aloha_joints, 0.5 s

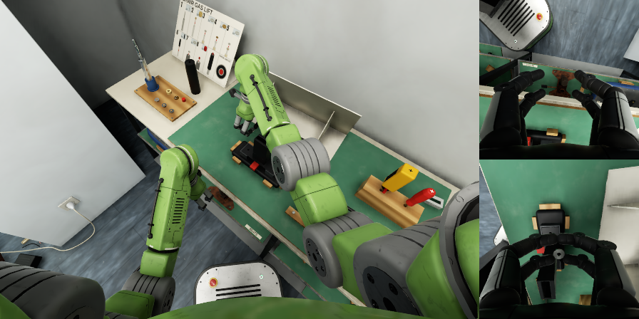R joints -11 21 55 21 41 -121 100, 610 -97 162, -1 -1 -100, 68 -74 0, 0, tips 18 -8 130, 18 5 130, -18 13 131, -18 -15 130. L joints -15 -14 23 103 120 147 8, 389 114 81, 0 0 -100, 62 78 0, 46, tips 18 31 147, 18 -31 147, -18 -31 147, -18 31 146. Torso joints 748. Base. Camera 101 -6 819, 50 -5 -86, -10 -99 0
[-0.269, -0.241, 0.399, 1.803, 2.101, 2.566, 0.133, 0.36, 0.018, 0.031, 0.147, 0.018, -0.031, 0.147, -0.018, -0.031, 0.147, -0.018, 0.031, 0.146, -0.192, 0.373, 0.958, 0.363, 0.714, -2.108, 1.740, 0.00, 0.018, -0.008, 0.130, 0.018, 0.005, 0.130, -0.018, 0.013, 0.131, -0.018, -0.015, 0.130, 0.748, 0.000, 0.000, 0.000]

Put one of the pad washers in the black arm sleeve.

[-0.268, -0.246, 0.416, 1.801, 2.083, 2.589, 0.113, 0.36, 0.018, 0.031, 0.147, 0.018, -0.032, 0.147, -0.018, -0.031, 0.147, -0.018, 0.031, 0.146, -0.231, 0.302, 0.849, 0.424, 0.616, -1.920, 1.675, 0.00, 0.018, -0.007, 0.130, 0.018, 0.002, 0.129, -0.018, 0.011, 0.129, -0.018, -0.012, 0.129, 0.744, 0.000, 0.000, 0.001]
